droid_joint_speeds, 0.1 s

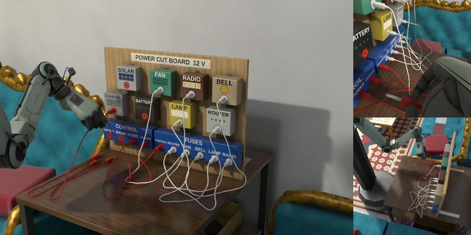R joints -24 20 104 -44 -111 106, 634 76 185, 46 4 -89, -6 -100 -7, 1, tips 22 41 128, 24 68 131, 8 54 75, -14 51 67. Torso joints 645. Base. Camera -471 -949 694, 81 50 -31, 52 -85 -1

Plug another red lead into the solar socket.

[-0.07, 0.37, -0.12, -0.53, -0.05, -0.42, 1.00, 0.000, 0.000, 0.000, 0.000, 0.000, 0.000, 0.000, 0.000, 0.000, 0.000, 0.000, 0.000, 0.000, 0.000, 0.000, 0.00]
